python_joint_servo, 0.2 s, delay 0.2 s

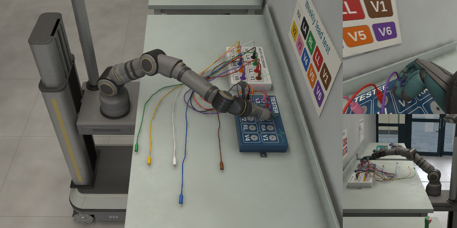R joints 18 44 -24 59 80 43 -11, 687 -227 928, 58 58 -57, 72 -69 3, 2, tips 15 29 90, 15 50 92, 5 37 62. Torso joints 358. Base. Camera 332 -1189 1917, -1 69 -72, 100 1 -1
arm.servo_j([0.322, 0.774, -0.424, 1.031, 1.397, 0.749, -0.188])
arm.gripper.move(0.002)
arm.move_thumb(0.015, 0.029, 0.090)
arm.move_index(0.015, 0.050, 0.092)
arm.move_middle(0.005, 0.037, 0.062)
torso.move(0.358)
base.move(0.000, 0.000, 0.000)

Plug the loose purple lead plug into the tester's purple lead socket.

arm.servo_j([0.323, 0.780, -0.413, 1.042, 1.410, 0.738, -0.212])
arm.gripper.move(0.000)
arm.move_thumb(0.015, 0.036, 0.087)
arm.move_index(0.016, 0.044, 0.088)
arm.move_middle(0.005, 0.037, 0.061)
